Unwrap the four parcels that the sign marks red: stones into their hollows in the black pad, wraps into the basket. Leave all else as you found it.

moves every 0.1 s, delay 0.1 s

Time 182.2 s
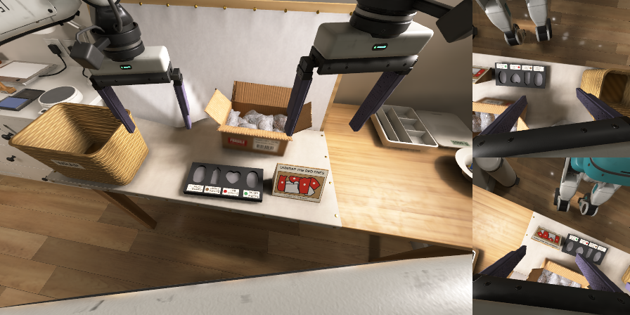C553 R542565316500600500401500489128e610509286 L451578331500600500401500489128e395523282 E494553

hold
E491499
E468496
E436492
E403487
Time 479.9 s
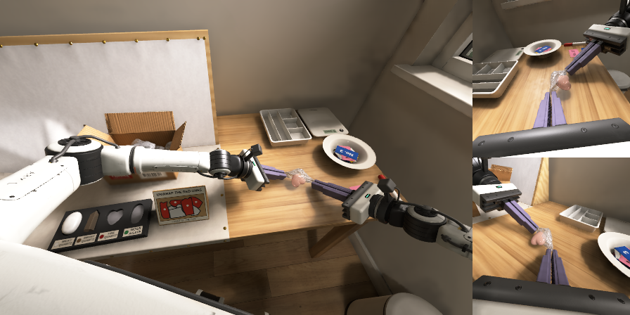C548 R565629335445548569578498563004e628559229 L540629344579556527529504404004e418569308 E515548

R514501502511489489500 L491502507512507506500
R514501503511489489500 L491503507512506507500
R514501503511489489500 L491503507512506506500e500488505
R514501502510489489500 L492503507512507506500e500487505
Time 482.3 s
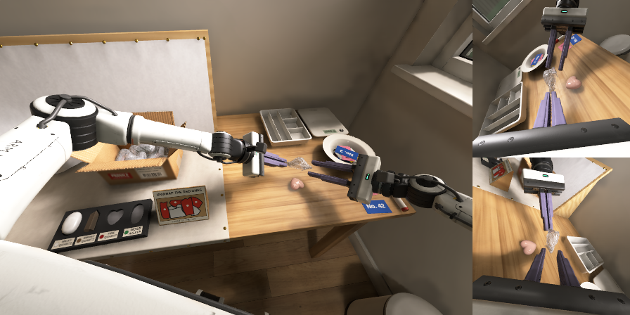C548 R562620344432544559538452579030e625563236 L540620350578557527499543410004e422551315 E515548

hold
hold
hold
R501499499
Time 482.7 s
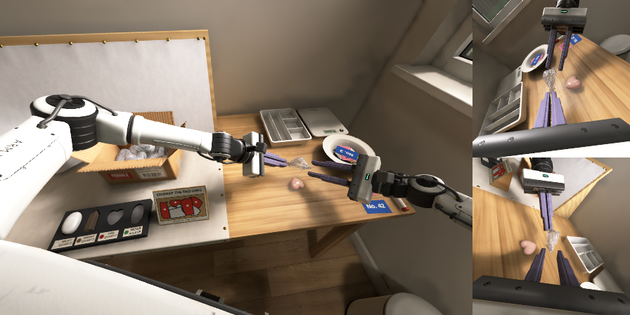C548 R562620344432544559538452579030e624563236 L540620350578557527499543410004e422551315 E515548

R505494495
R511488491
R516485487
R517485486498501502500e509485484 L500499500
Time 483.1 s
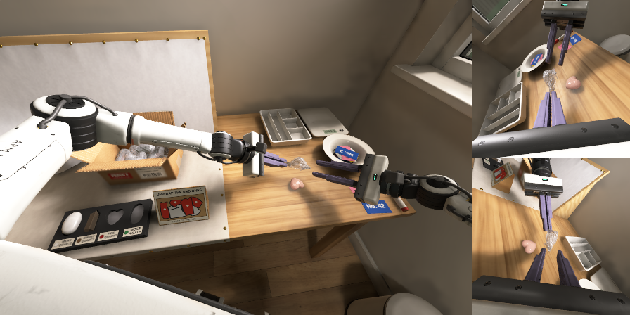C548 R565616341432544559538452579030e626561234 L540620350578557527499543410004e422551315 E515548

R513490490491507506500 L500496499496496499500
R508495494484512511500 L500492498491491498500
R506499496481515513500 L500490497487488498500e497502499
R506499497481516513500 L501488497485487497500
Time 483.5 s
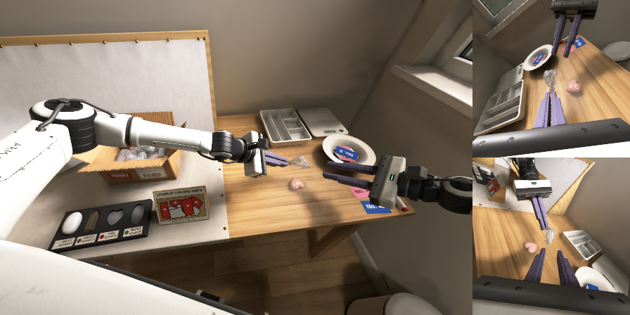C548 R571613337435547560553471580030e629555229 L541618349576558528508534406004e421552314 E515548

R505499497481515514500 L501488497484486496500
R506500496480515514500 L500488497484485496500
R506501496480515513500 L501488497484485497500
R506500496481515513500 L501487496484486497500
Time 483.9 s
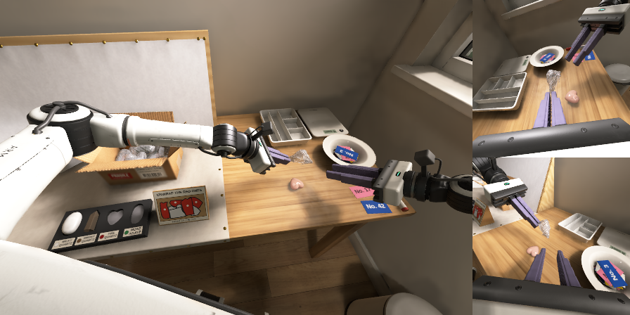C548 R573613336439552560573507568030e631549228 L541612348573561530530510405004e420554313 E515548

R506500496481515513500 L501487496484486496500
R506500496480515513500 L501488496485486496500e502499501
R505500496480515513500 L501488497485486497500
R505501496481515514500 L501487496484485497500
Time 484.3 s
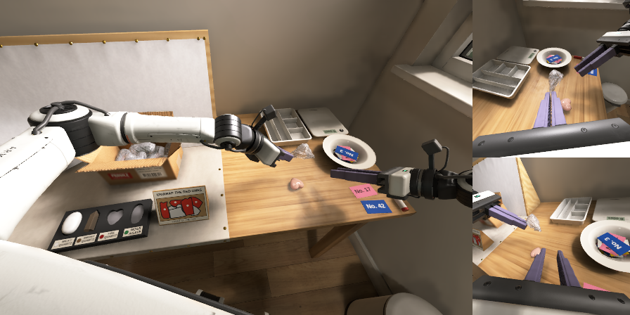C548 R576612334442558557582539543030e631543229 L541606346570564530550486414004e420554314 E515548

R505501495481515514500e500486504 L501487496484485496500
R506500495480515513500e500485504 L501488496484486496500
R506499496480516513500e499488504 L501488496484486497500e503499501
R505501495480516513500e499490504 L501488496485486497500e506497502
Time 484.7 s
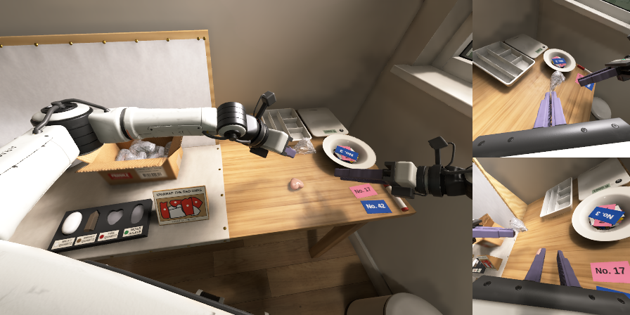C548 R578613332443563552577563508030e631538230 L542601344567568529565464433003e422554314 E515548

R505500495481515513500e499491505 L501489496486487497500e503499501
R505500495481514513500 L501491497489490498500e504499501
R504500496483513511500 L500496498493494499500
R503500497486511509500 L500498500
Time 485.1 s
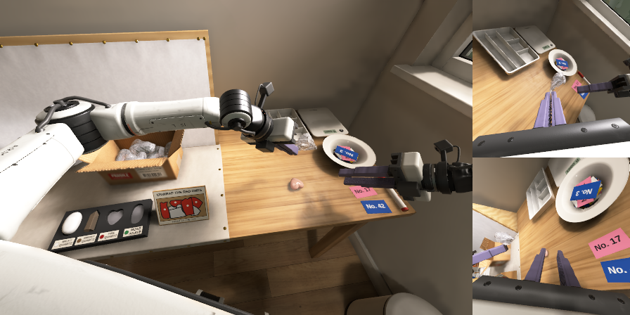C548 R581613330441566547561574472030e631534232 L542597343565571528573451453003e424553315 E515548

R502500498492506505500
R501500500
R500500500500500500500
hold
L498499500500499500500
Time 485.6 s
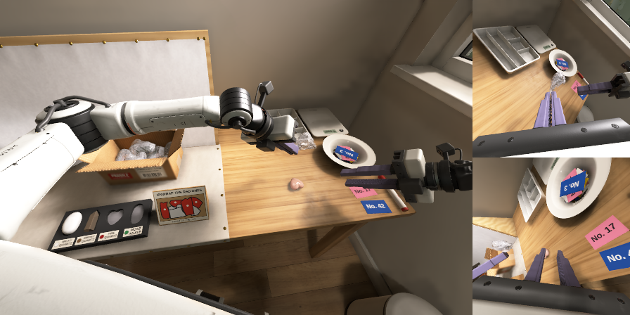C548 R581613329441567544554574460030e630533233 L542596343565571527574450455003e424553315 E515548

L489489500499495501500
L478478499497489503500
L467471497495485505500
L458470496495484506500
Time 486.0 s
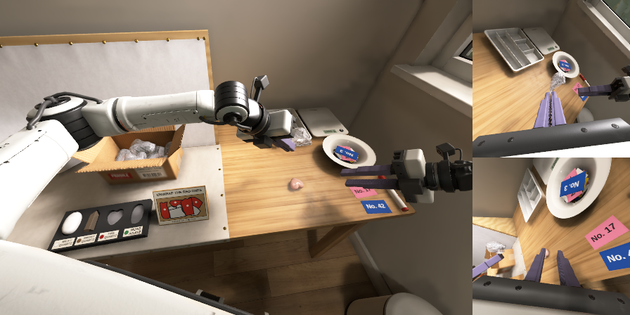C548 R581613329441567544554574460030e630533233 L537592342561572531578450462003e421550315 E515548

L447473493495485506500e471476494
R499500500500499500536 L437477491496487505500e459480487
R496499501501494498500 L432482490496488504500e453484480
R493500501501489495500 L430486489496489504500
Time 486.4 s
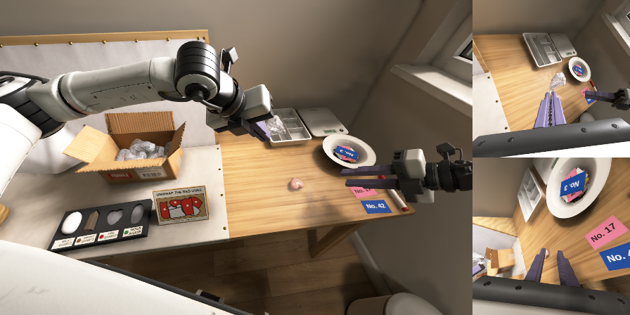C548 R581612329440567544554574460030e630533233 L514579339548579539587454483003e408541311 E515548

R491501501501485493500 L430488488496489504500
R490501501501482493500 L430489488496489505500
R490501502501480493500 L429490489496489505500
R490501502501480492500 L429491489496488505500
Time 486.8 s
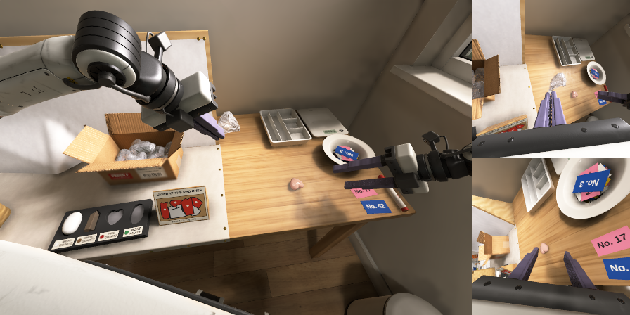C548 R578613330438572532567569475066e627532241 L484574334538583542591458500003e387537297 E515548

R489501501501481492500 L428492490496488505500
R490500502502481492500 L428494490496488505500
R491501502502481492500 L428496491496487504500
R491501501501481492500 L427498491495487505500
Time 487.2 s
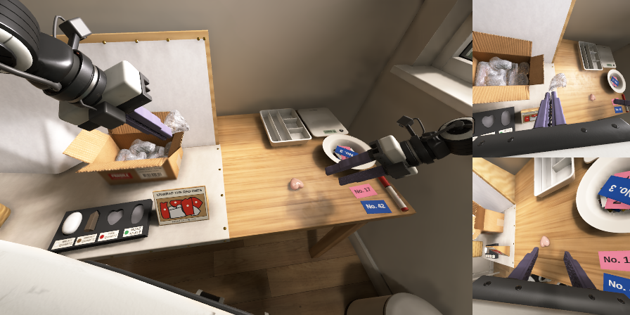C548 R573613330440579515579561499066e622531251 L453570329525587543592464519003e370535274 E515548

R491501502501481492500 L427499491495486505500e484501447
R492501502501481492500 L427500492496486505500e489504452
R492500502501481492500 L428501492496486505500
R492500503502481492500 L428501492496486505500
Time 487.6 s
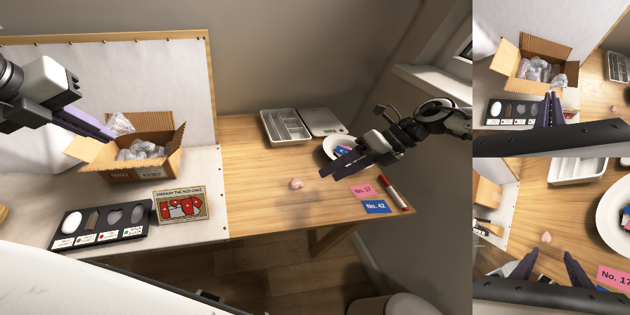C548 R569613331448585500583551524066e614530261 L421569325511590541588472539003e362535250 E515548

R492501502502481493500 L428501491496487505500
R492501502501481493500 L428500490496487505500e501500471
R493501503501481492500 L429500488496486505500e502501477
R493501503501481492500 L429501485496486505500e502502478
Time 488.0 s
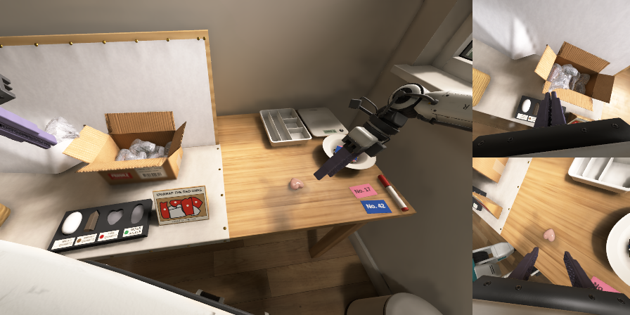C548 R566614332459591488577541549066e605529270 L389569321497593537580480557003e362536233 E515548

R493501502502481492500 L430500482497487505500
R493502502502481492500 L431500480497488505500
R493502502501481492500 L432500478497489505500
R492504502502482492500 L433500476497490504500e503498487
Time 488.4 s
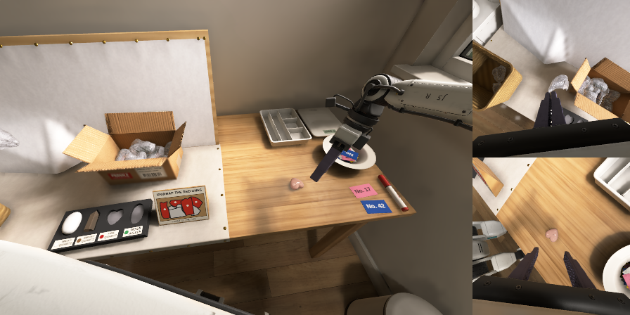C548 R563614333476595481563531571066e596528276 L358570313485594530568488572003e364535224 E515548

R485509504508489490500 L434499473497491504500e503500488
R478513505513496489500 L435499471498490504500e502499492
R477513503514499490500 L436500469498490504500e502497493
R480513502512500493500e496491500 L438500469497491504500e502495499
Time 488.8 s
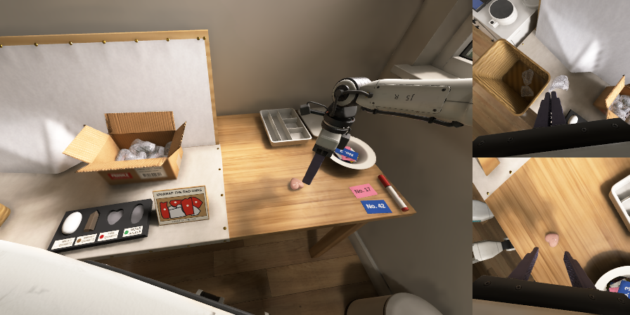C548 R556618334493599488553514584066e590524279 L329570300477595523557494582003e365535219 E515548

R488508501507500497500e501501499 L445500473497492504500
R497502501503500499500 L455499479498493504500
R500500500 L474499489499496503500
R500500500
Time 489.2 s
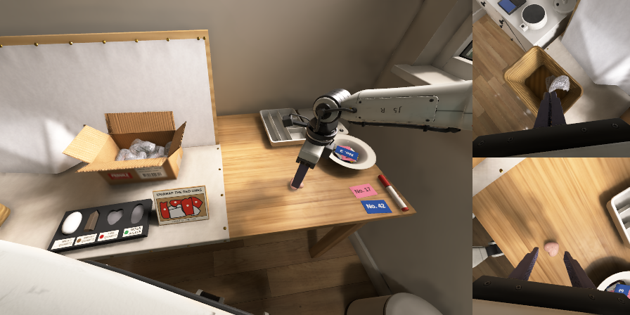C548 R550621335500600500553500585066e589522279 L305570288471594516547499588003e365533219 E515548

hold
hold
L500500500
hold
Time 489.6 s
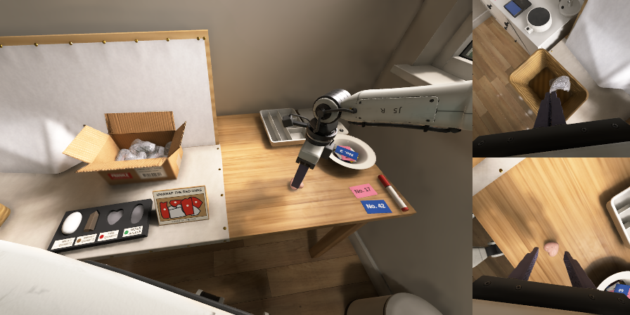C548 R550621335500600500553499585066e589522279 L303570287470594516546500589003e365532219 E515548

R500506500500500500496 L498505500500499500506
R499516499 L494515499
R498521499 L490525497
R499518500 L488531496
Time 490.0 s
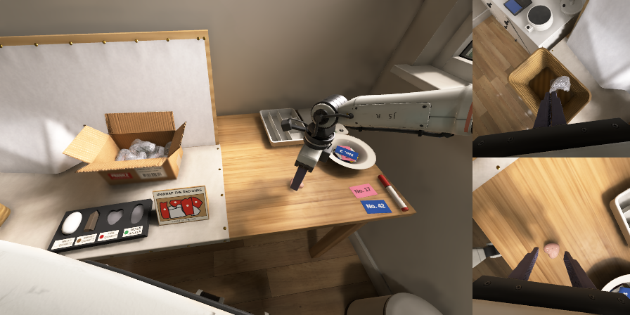C548 R550626335500600500553500585066e588523279 L301574286470594515545500589004e365533219 E515548

R500515500 L487533496
R500513500 L486533496e499511500
R500509500e499505501 L486534496e499513502
R500504500e499502501 L486534496e499511503
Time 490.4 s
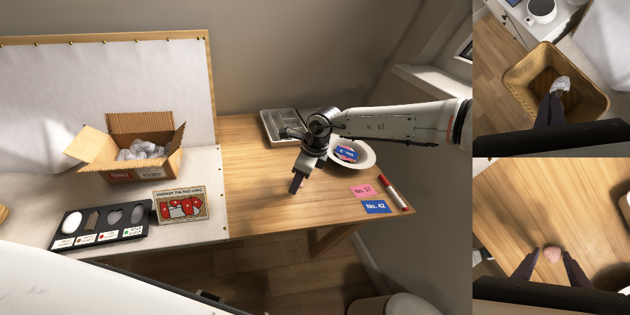C548 R550632335500600500553500585062e587528281 L295589284470594515545500589004e365537218 E515548

R500501500500500500496 L488531496e500509502
L490527497
R500500500500500500496 L492518498500500500530
L496507499
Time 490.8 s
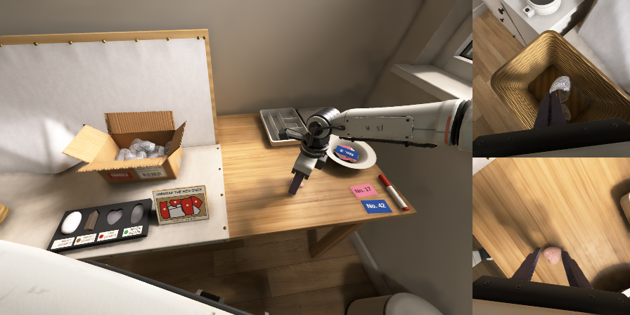C548 R550632335500600500553499585054e587528281 L290602283470594515545500589004e365541220 E515548

R500500500500500500496
hold
R499500499500500500496 L500500499
hold
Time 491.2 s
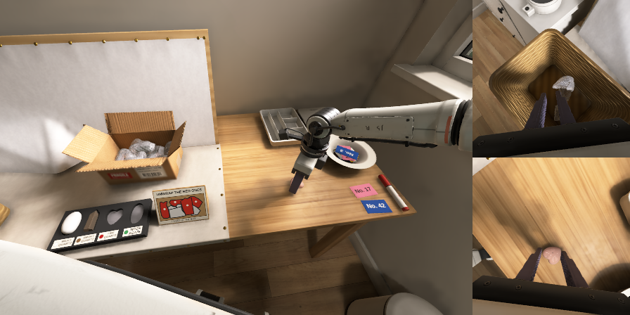C548 R550632335500600500553499585046e587528281 L290602283470594516545500589033e364541221 E515548

R500500500500500500496
hold
R500500500500500500496
R500500500
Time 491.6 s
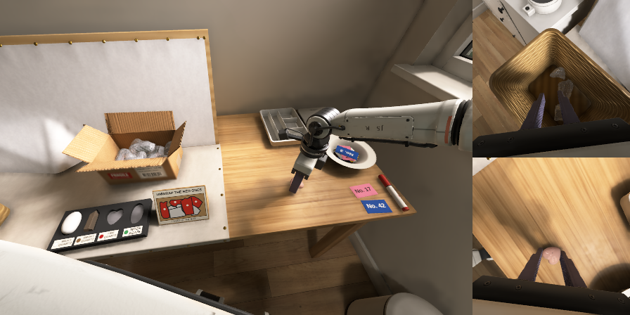C548 R550632335500600500553499585044e587528281 L290603283470594515545500589034e364541220 E515548

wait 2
L503494501
L507482502
L512472503
L515465504e500492497
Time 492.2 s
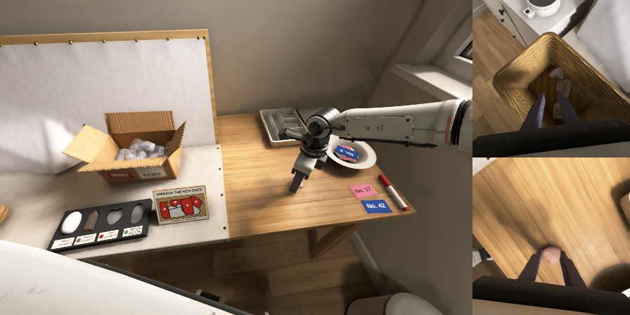C548 R550632335500600500553499585044e587528281 L292597283470594516545500589034e365540220 E515548

L516462505e500493497
L516461505
L515464504
L513469504
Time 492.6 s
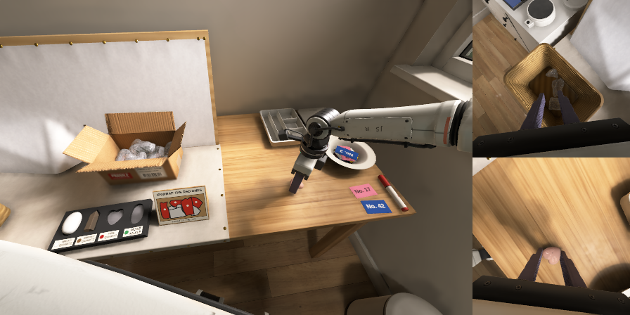C548 R550633335500600500553499585044e587528281 L299581285469594516545500589034e365536218 E515548

L509479503
L504491501
hold
hold
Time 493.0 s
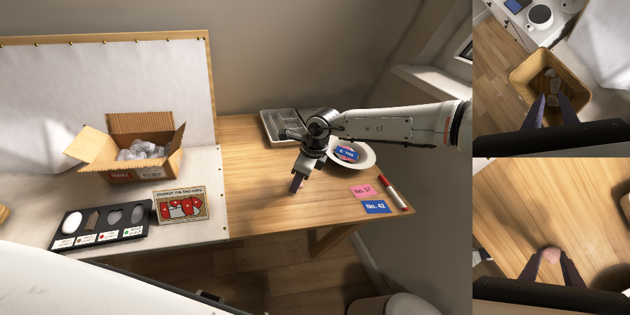C548 R550633335500600500553499585044e587528281 L302573286470594515545500589034e365533218 E515548

R500494500500505500500
R499488500500512500500
R495488498500524501500e502496499
R491492497500537501500e500498500
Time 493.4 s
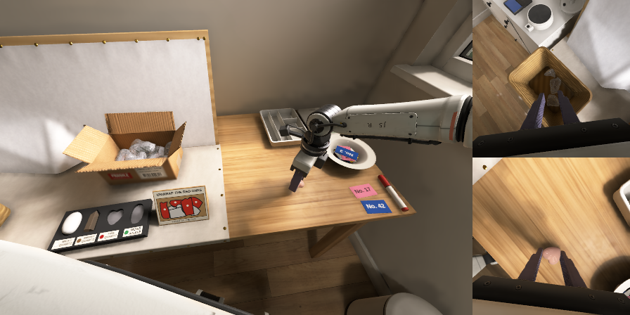C548 R550630335500600500564499577044e587527280 L302573286470594515545500589034e365533218 E515548

R490495496500543500500
R489496496500543500500
R489497496500543500500
R489497496500544500500e497499501
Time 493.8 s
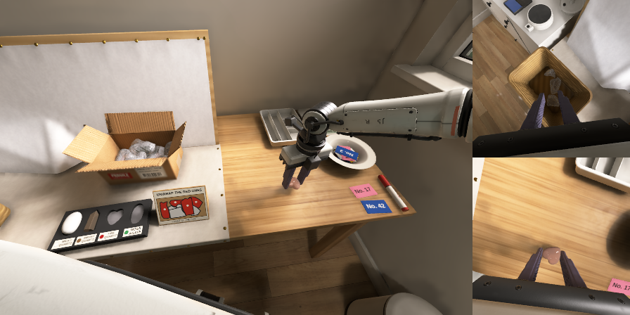C548 R545627333500600500597500524044e586524281 L302573286470594515545500589034e365533218 E515548

R488497495499544500500
R489499495500544501500
R489499496500545500500
R489500496500545500500e495500502
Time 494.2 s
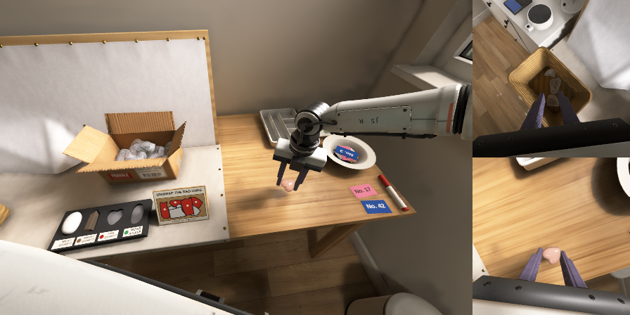C548 R540627331500600500591500458044e584523281 L302573286470594515545500589034e365533218 E515548

R489501496500544500500
R489502496500544501500
R489502496500544500500e492497502
R489503496500544500500e495502502
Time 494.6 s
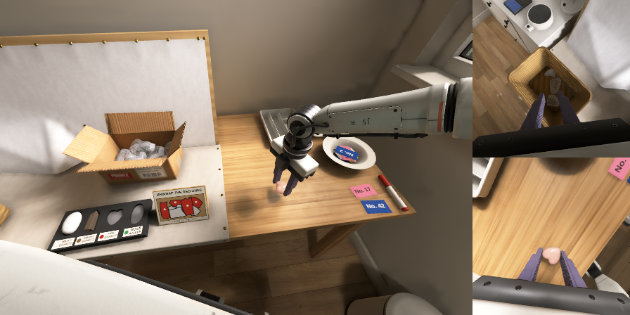C548 R535627329500600500544500410044e581522282 L302573286470594515545500589034e365533218 E515548

R489504495500544500500e494501502
R489504496500543500500
R491505497500538500500
R494507498500531500500
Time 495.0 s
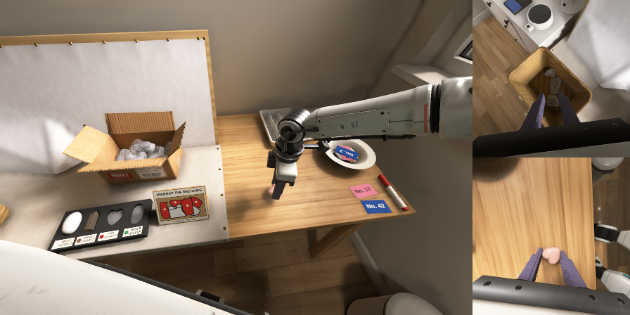C548 R530629327501600500481500402044e577522283 L302573286470594515545500589034e365533218 E515548

R496509498500520501500
R499509499500511501500 L504500502500501500530
R500505500 L522500507499503500500
R500501500500501500518 L543499513498506499500e502503493
